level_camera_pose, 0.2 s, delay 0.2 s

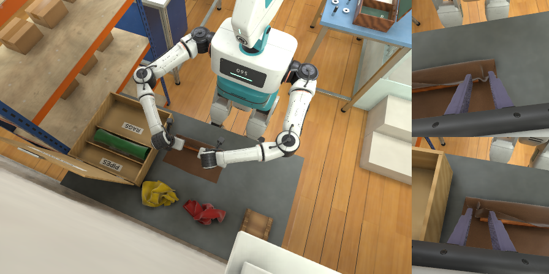R -157 1123 482, 16 91 39, 93 0 -38, 35. L 37 1124 401, 17 90 39, 92 0 -39, 36. Base. Camera 1983, -2 91 41, 100 2 0
R461781370516591539593500462035 L509781350517590539592500461036 B500500500

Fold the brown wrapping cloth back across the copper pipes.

R455778362511596525593500462041 L507778341511596526592500461042
